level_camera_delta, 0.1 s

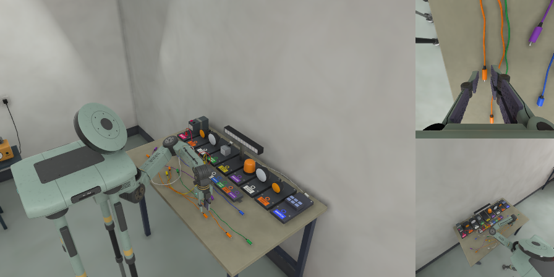R -39 1240 1225, 0 100 0, 83 0 56, 24. Base. Camera 1301, -1 55 84, 100 1 0

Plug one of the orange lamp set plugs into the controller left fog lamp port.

R500509500 B500500500
